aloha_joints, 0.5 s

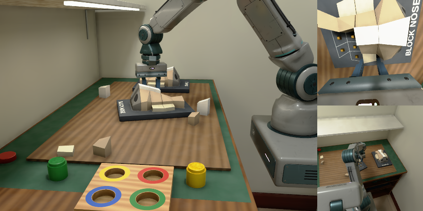R joints -17 33 -42 103 26 54 -142, 545 -122 46, 0 -1 -100, 96 28 0, 36. Torso joints 389. Base. Camera 409 924 334, 10 -95 -30, -99 -10 0
[-0.299, 0.570, -0.728, 1.793, 0.453, 0.948, -2.475, 0.33, 0.389, 0.000, 0.000, 0.000]

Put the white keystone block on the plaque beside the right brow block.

[-0.311, 0.569, -0.745, 1.790, 0.457, 0.959, -2.479, 0.42, 0.389, 0.000, 0.000, 0.000]
